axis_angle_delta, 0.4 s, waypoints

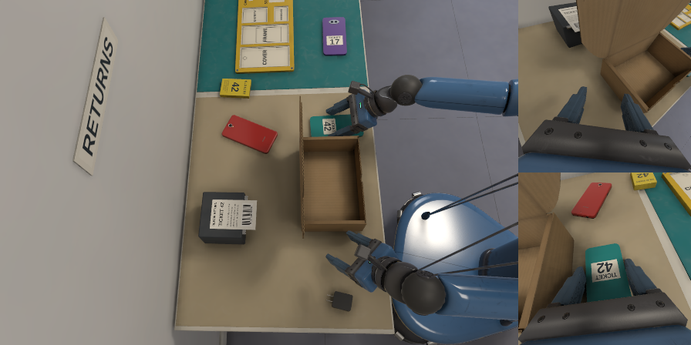R 562 -180 23, 72 20 -67, 27 -96 0, 71. L 478 184 103, 65 -36 -67, -49 -87 0, 63. Base. Camera 540 400 1038, 17 -35 -92, -96 -25 -8

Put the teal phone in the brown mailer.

right position: -1.3 -0.7 3.4; rotation: 0.03 0.18 0.98 3.2; gripper: 6.2
left position: 0.0 0.0 0.0
